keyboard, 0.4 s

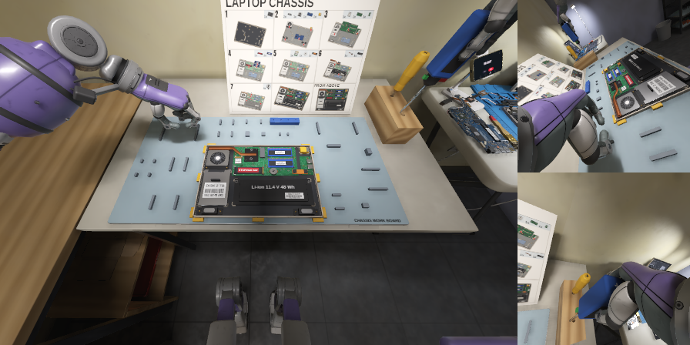R 421 177 392, 0 100 -1, 58 1 82, 29, tips 13 28 124, 25 78 126, 4 66 125, -12 61 121. L -200 343 336, 0 100 0, -99 0 -17, 4, tips 17 -33 107, 18 -61 108, 7 -43 74, -10 -40 66. Base. Head 0 60. Camera 422, 0 87 50, 100 0 0

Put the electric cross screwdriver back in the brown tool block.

R> d4 f1 s2 q4 l1 x15 thumb 6 0 0 index -1 -2 -2 middle 0 -1 -1 ring 0 2 1
